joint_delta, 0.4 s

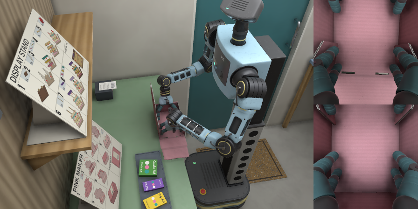R joints -8 16 -15 102 40 -82 16, 360 -106 844, 0 46 -89, 100 0 0, 96, tips 19 -56 131, 19 56 131, -19 58 131, -19 -56 131. L joints 15 22 -53 99 40 -72 50, 359 9 854, 0 -40 -91, -100 -2 1, 96, tips 19 57 131, 19 -56 131, -19 -56 131, -19 56 131. Torso joints 844. Base. Camera 569 1006 2068, -9 -70 -70, -99 15 -2

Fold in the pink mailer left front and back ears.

R497497500482504519485501t500499500i500500500m500499501r500501501 L480544518527516523478502t500500500i500499500m500500500r500500500 T499 B500500500
